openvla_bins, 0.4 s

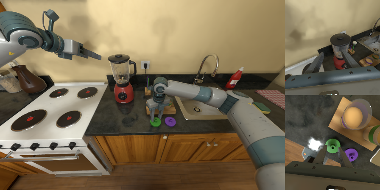R 91 156 639, 0 79 62, 93 -22 29, 46. L -273 -209 518, 27 -12 96, 95 20 -24, 76. Base. Head 0 38. Camera 566, 0 -79 -62

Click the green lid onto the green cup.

128 136 135 128 128 128 92 128 128 128 128 128 128 151 128 128 128 128 128
